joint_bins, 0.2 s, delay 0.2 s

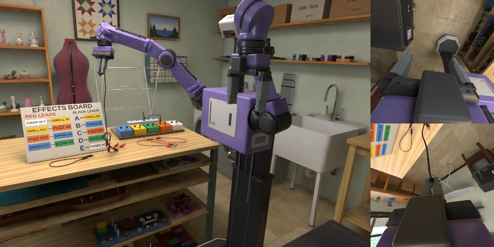R joints 145 13 -34 38 79 -129 148, 565 -427 1331, 24 31 -92, -79 62 0, 11. L joints 170 -20 -47 93 59 -116 -6, 383 394 1304, 0 0 -100, 0 -100 0, 94. Torso joints 773. Base. Camera 847 855 1413, -50 -82 -26, -86 51 3

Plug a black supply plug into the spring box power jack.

131 126 126 134 126 132 123 0 128 128 128 128 128 128 127 255 128 128 128 128
